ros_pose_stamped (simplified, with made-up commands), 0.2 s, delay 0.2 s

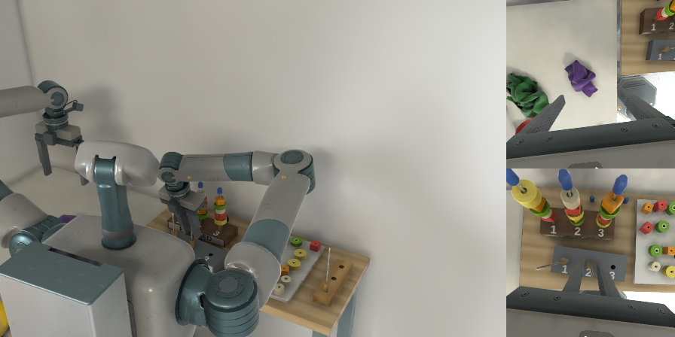R 521 112 87, 26 -4 -97, -16 -99 0, 30. L 447 495 229, 0 0 -100, 0 -100 0, 128. Base. Camera -693 -616 1090, 80 35 -49, 40 -91 1
right_pose: {position: {x: 0.5210, y: 0.1122, z: 0.0871}, orientation: {x: 0.988, y: -0.081, z: 0.131, w: 0.010}}
right_gripper: {position: 0.0300}
left_pose: {position: {x: 0.4465, y: 0.4949, z: 0.2290}, orientation: {x: 1.000, y: 0.000, z: -0.001, w: 0.001}}
left_gripper: {position: 0.1280}
base: {forward: 0.0000, left: 0.0000, turn_left: 0.000}

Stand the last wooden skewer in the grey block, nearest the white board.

right_pose: {position: {x: 0.5216, y: 0.1106, z: 0.1933}, orientation: {x: 0.990, y: -0.082, z: 0.119, w: 0.008}}
left_pose: {position: {x: 0.4464, y: 0.4951, z: 0.2289}, orientation: {x: 1.000, y: 0.000, z: -0.001, w: 0.001}}
base: {forward: 0.0000, left: 0.0001, turn_left: 0.000}
